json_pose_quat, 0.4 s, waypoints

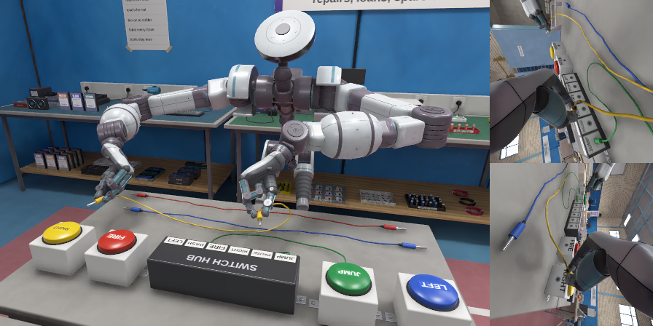R 838 -437 108, 81 -17 -57, 25 97 7, 0, tips 21 44 153, 24 73 155, 9 55 78. L 839 43 120, 79 23 -57, -24 97 7, 1, tips 21 -43 153, 24 -72 155, 9 -56 78. Camera 1619 204 567, -90 -23 -36, -25 97 0
{"right": {"position": [0.838, -0.437, 0.108], "rotation": [0.464, 0.128, 0.876, -0.028], "gripper": 0.000, "thumb": [0.021, 0.044, 0.153], "index": [0.024, 0.073, 0.155], "middle": [0.009, 0.055, 0.078]}, "left": {"position": [0.839, 0.043, 0.120], "rotation": [0.457, -0.090, 0.881, 0.085], "gripper": 0.001, "thumb": [0.021, -0.043, 0.153], "index": [0.024, -0.072, 0.155], "middle": [0.009, -0.056, 0.078]}}

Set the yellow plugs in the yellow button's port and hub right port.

{"right": {"position": [0.844, -0.437, 0.099], "rotation": [0.463, 0.109, 0.879, -0.017], "gripper": 0.001, "thumb": [0.021, 0.049, 0.151], "index": [0.025, 0.067, 0.153], "middle": [0.009, 0.056, 0.079]}, "left": {"position": [0.844, 0.041, 0.108], "rotation": [0.456, -0.076, 0.884, 0.075], "gripper": 0.000, "thumb": [0.022, -0.050, 0.151], "index": [0.025, -0.066, 0.153], "middle": [0.009, -0.055, 0.078]}}
